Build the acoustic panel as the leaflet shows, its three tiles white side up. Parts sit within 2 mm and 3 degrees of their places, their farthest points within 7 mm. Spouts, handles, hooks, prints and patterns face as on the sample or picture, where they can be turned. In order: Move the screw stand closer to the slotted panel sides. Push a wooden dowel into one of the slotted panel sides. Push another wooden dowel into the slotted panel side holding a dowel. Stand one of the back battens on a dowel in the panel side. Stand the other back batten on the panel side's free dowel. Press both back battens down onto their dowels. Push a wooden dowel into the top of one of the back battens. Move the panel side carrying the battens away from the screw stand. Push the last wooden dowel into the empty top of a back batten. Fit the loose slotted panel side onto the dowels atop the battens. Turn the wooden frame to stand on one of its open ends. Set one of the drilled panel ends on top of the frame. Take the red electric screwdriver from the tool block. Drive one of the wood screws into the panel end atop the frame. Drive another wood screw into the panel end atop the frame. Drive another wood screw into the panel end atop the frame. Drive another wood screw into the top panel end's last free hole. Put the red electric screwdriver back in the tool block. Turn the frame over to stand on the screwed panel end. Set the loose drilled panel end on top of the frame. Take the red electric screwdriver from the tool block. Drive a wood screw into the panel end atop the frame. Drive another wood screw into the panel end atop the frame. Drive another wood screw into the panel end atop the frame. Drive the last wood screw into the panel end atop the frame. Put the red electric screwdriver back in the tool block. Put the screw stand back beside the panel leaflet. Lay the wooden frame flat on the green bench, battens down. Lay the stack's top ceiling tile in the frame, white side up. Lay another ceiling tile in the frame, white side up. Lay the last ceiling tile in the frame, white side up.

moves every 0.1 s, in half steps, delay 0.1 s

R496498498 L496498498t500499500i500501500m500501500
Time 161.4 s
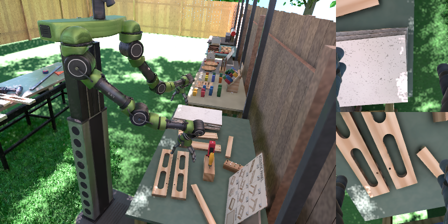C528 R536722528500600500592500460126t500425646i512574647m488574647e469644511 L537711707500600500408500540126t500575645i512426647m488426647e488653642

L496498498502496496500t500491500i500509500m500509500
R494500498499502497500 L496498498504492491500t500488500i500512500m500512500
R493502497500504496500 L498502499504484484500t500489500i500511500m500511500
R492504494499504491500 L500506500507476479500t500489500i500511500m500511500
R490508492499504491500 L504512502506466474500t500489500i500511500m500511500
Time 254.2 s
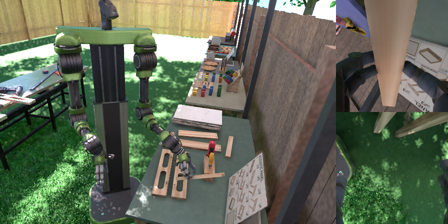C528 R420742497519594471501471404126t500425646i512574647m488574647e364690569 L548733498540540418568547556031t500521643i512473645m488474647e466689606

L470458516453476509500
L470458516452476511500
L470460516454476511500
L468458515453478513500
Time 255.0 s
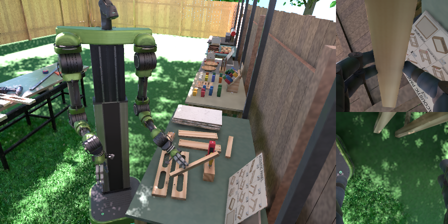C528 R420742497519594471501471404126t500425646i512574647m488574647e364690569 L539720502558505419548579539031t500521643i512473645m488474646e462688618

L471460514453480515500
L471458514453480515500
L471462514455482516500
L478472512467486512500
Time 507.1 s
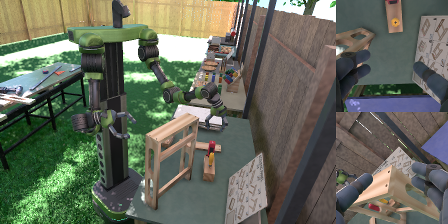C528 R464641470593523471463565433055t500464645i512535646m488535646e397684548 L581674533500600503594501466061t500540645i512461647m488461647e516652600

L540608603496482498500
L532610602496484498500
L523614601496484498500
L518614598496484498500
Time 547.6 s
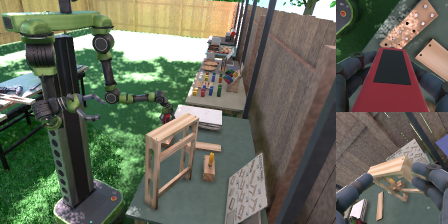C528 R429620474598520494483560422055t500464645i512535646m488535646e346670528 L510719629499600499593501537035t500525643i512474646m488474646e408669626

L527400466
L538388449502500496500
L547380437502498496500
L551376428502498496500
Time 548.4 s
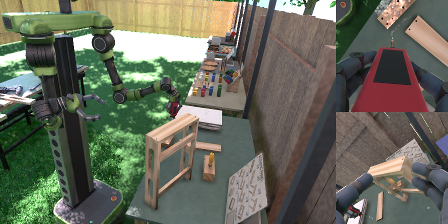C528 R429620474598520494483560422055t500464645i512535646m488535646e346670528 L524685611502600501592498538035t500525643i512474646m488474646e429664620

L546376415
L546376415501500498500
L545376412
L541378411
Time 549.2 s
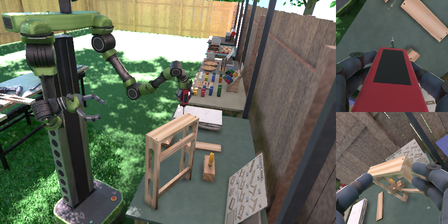C528 R429620474598520494483560422055t500464645i512535646m488535646e346670528 L538650584503600502592496538035t500525643i512474646m488474646e456646603

L533382403
L531382403
L529382399498500499500
L527384399
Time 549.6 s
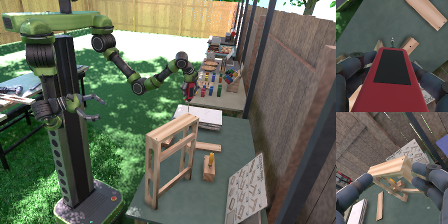C528 R429620474598520494483560422055t500464645i512535646m488535646e346670528 L543633569503600502592497538035t500525643i512474646m488474646e465632592

L524386395497500501500
L523388393
L519390391497500503500
L516396388497502503500
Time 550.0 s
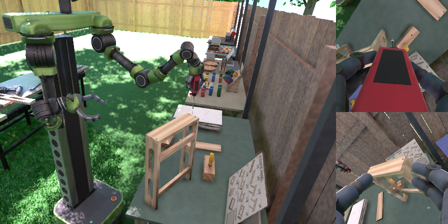C528 R429620473598520494483560422055t500464645i512535646m488535646e346670528 L547616553502600501592498539035t500525643i512474646m488474646e472614581

L510406387497502503500
L506424392497502503500
L500460416497502503500
L497494445
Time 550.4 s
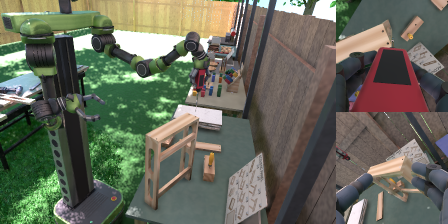C528 R429620473598520494483560422055t500464645i512535646m488535646e346670528 L549604536500600500593500538035t500525643i512474646m488474646e473594573

L496510472
hold
L497504501
L498500504
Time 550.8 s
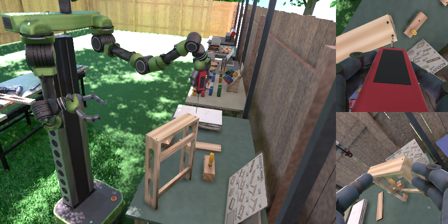C528 R429620473598520494483560422055t500464645i512535646m488535646e346670528 L549606532499600499593501537035t500525643i512474646m488474646e473593571

hold
hold
L496502505
L495510507
L495516507499500502500t500460479m500536484
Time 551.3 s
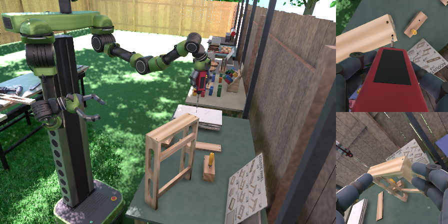C528 R429620473598520494483560422055t500464645i512535646m488535646e346670528 L549607533499600499593501537035t500525643i512474646m488474646e472594571

L497516507
L497510507
hold
hold
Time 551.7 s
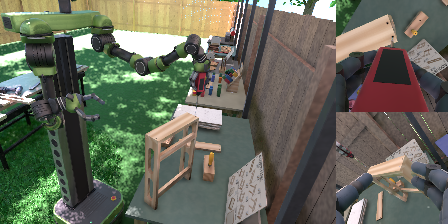C528 R429620473598520494483560422055t500464645i512535646m488535646e346670528 L549609533498600499593502537035t500526644i512474646m488474646e472596572

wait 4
L496496505
hold
hold
hold
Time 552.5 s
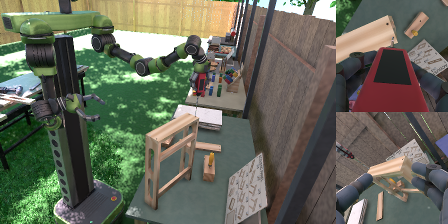C528 R429620473598520494483560422055t500464645i512535646m488535646e346670528 L549609533498600499593502537035t500526644i512474646m488474646e472596572

L497510503
L497522503501500498500
L497534503
L497536503
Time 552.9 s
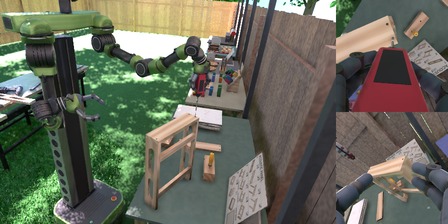C528 R429620473598520494483560422055t500464645i512535646m488535646e346670528 L549612533499600499593501537035t500526644i512474646m488474646e472598572

L497528503
hold
hold
hold
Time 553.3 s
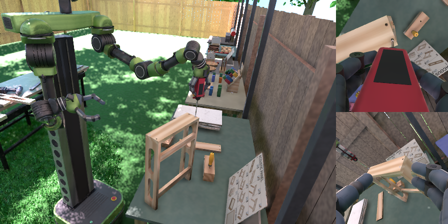C528 R429620473598520494483560422055t500464645i512535646m488535646e346670528 L549616533499600499593501537035t500526644i512474646m488474646e471601573

hold
hold
L498504504
L498508504
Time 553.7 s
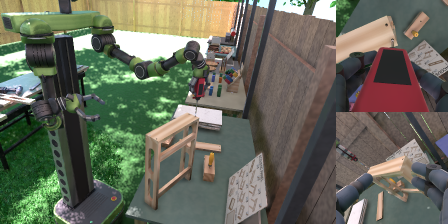C528 R429620473598520494483560422055t500464645i512535646m488535646e346670528 L549616533499600499593501537035t500526644i512474646m488474646e471601573

L498514504
L498520504
L498522504
L499526502
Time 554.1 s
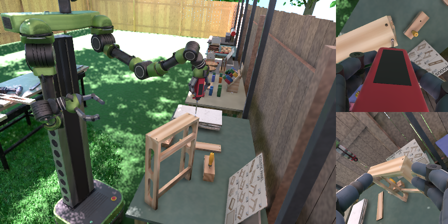C528 R429620474598520494483560422055t500464645i512535646m488535646e346670528 L548616534500600499593501537035t500526643i512474646m488474646e471601573

hold
L501528503
Lt500460478m500534486
L500530504
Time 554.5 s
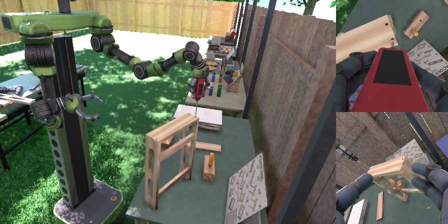C528 R429620473598520494483560422055t500464645i512535646m488535646e346670528 L548617533500600499593500538035t500525643i512474646m488474646e471602573

L500530504
L500532504
hold
L500532504
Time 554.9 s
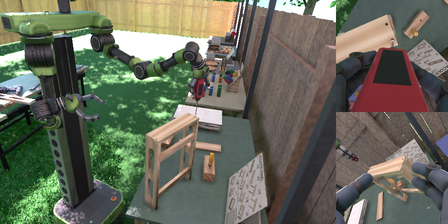C528 R429620473598520494483560422055t500464645i512535646m488535646e346670528 L548617533500600498593500538035t500525643i512473646m488474646e471602573

hold
L500532504
L500532504
L500532504
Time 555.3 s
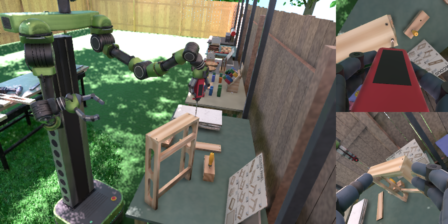C528 R429620473598520494483560422055t500464645i512535646m488535646e346670528 L548618533500600498593500538035t500525643i512473646m488474646e471602573

L500532504
L500532504
L500532504
L500532504
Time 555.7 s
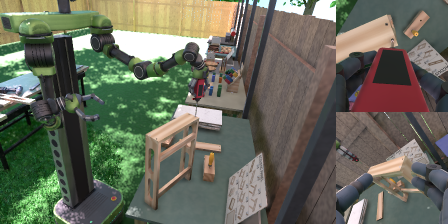C528 R429620473598520494483560422055t500464645i512535646m488535646e346670528 L548618533500600498593500538035t500525643i512473646m488474646e471602573

L500532504
L500532504
L500532504
L500534504
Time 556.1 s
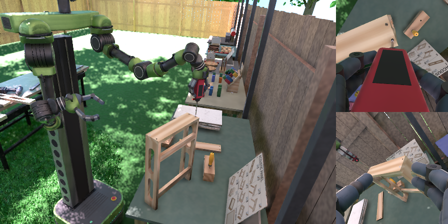C528 R429620473598520494483560422055t500464645i512535646m488535646e346670528 L548618533500600498592500538035t500525643i512473646m488474646e471602573

hold
L500534504
hold
L500534504
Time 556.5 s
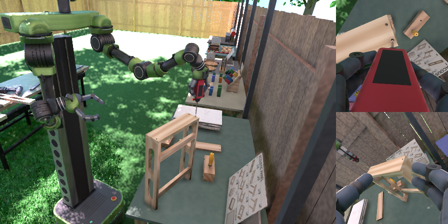C528 R429620473598520494483560422055t500464645i512535646m488535646e346670528 L548619533500600498592500538035t500525643i512473646m488474646e471603573

hold
L500534504
hold
L500534504
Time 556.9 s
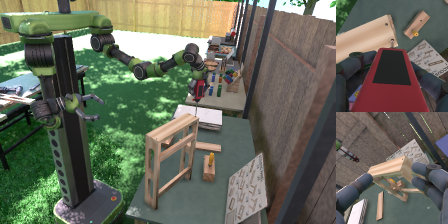C528 R429620473598520494483560422055t500464645i512535646m488535646e346670528 L548619533500600498592500538035t500525643i512473646m488474646e471603573

L500534504
L501536503
hold
hold
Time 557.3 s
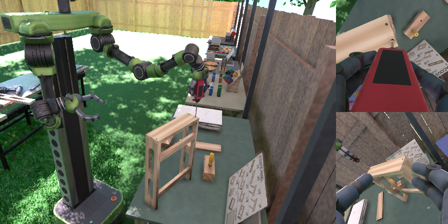C528 R428620473598520494483560422055t500464645i512535646m488535646e346670528 L548619533500600498592500538035t500525643i512473646m488474646e471603573

L500536504
hold
L500536504
hold
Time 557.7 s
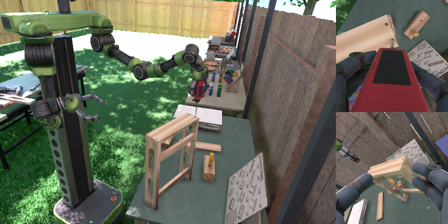C528 R429620473598520494483560422055t500464645i512535646m488535646e346670528 L548620533500600498592500539035t500525643i512473646m488474646e471603573

L500536504
L500536504
L500538504
hold
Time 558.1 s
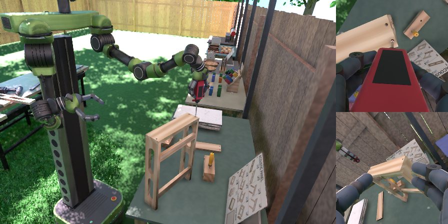C528 R428620473598520494483560422055t500464645i512535646m488535646e346670528 L548620533500600498592500539035t500525643i512473646m488474646e471604573

L501538503
hold
L501538503
hold
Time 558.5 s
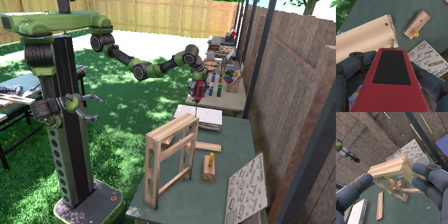C528 R428620473598520494483560422055t500464645i512535646m488535646e346670528 L548620533500600498592500539035t500525643i512473646m488474646e471604573

L500538504
L500538504
L500540504
hold
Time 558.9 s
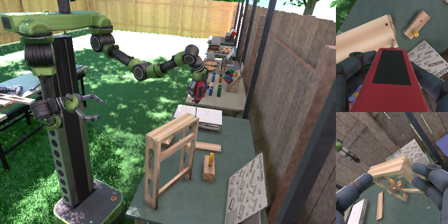C528 R428620473598520494483560422055t500464645i512535646m488535646e346670528 L548621533500600498592500539035t500525643i512473646m488474646e471604573

L501540503
hold
L501540503
hold
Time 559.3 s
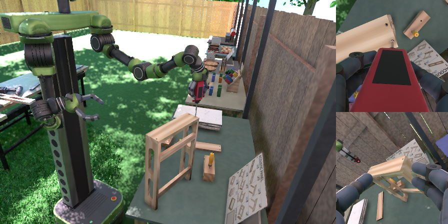C528 R428620473598520494483560422055t500464645i512535646m488535646e346670528 L548621533501600498592500539035t500525643i512473646m488474646e471604573

L501540503
L501542503
hold
hold
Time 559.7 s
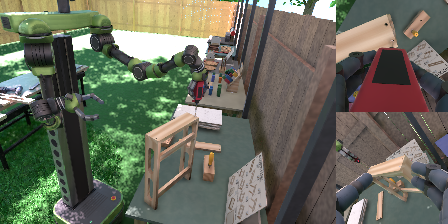C528 R428620474598520494483560422055t500464645i512535646m488535646e346670528 L548621533501600498592500539035t500525643i512473646m488474645e470604573

hold
hold
hold
hold
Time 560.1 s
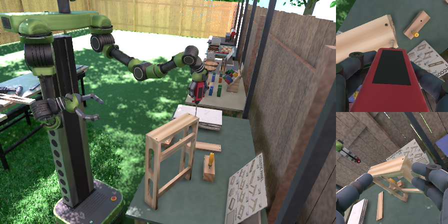C528 R428620473598520494483560422055t500464645i512535646m488535646e346670528 L548622533501600498592500539035t500525643i512473646m488474645e470604573

hold
hold
L500538504
hold
